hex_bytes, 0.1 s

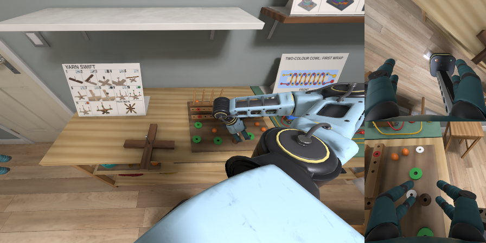R 293 498 331, 65 76 -1, -1 0 -100, 43, tips 19 -29 131, 19 30 131, -19 29 131, -19 -29 131. L -498 301 70, 0 100 0, 80 0 60, 112, tips 19 66 131, 19 -66 131, -19 -66 131, -19 66 131. Base. Head -37 51. Camera 584, 0 77 63, 100 0 0

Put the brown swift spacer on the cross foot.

7CE7FB83F8008008009DB800800800800800800800800800800800800800800800800800800000800800800800800800800800800800800800800800800800800
